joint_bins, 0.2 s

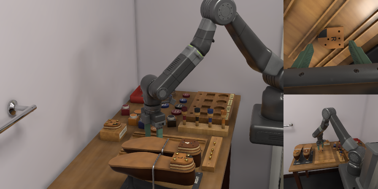R joints -39 54 77 0 49 -9, 535 301 68, 0 0 -100, -75 66 0, 74. Torso joints 489. Base. Camera 128 1652 783, 30 -89 -35, -95 -30 -4

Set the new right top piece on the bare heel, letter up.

128 131 129 128 124 128 172 128 128 128 128
